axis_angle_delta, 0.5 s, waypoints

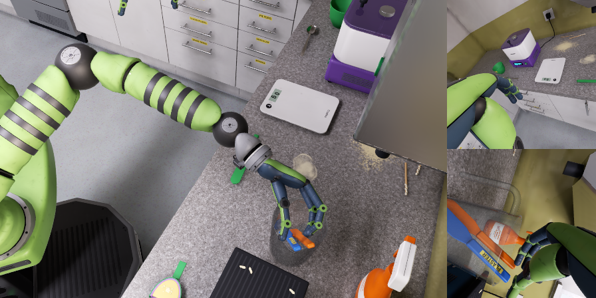R 707 -465 176, -18 -93 -32, 98 -18 -3, 38, tips 15 14 147, 24 68 144, 6 68 144. L 551 158 335, 0 0 -100, -100 0 0, 118, tips 15 27 141, 23 -110 144, 6 -110 144. Camera 468 -714 870, 19 57 -80, 95 -31 1

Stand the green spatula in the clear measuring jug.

right position: 1.8 9.4 2.7; rotation: 0.87 -0.21 -0.44 11.2; thumb: 0.0 -0.1 0.0; index: 0.0 0.0 0.0; middle: 0.0 0.0 0.0
left position: 0.0 0.0 0.0; rotation: 0.31 -0.95 0.01 0.1
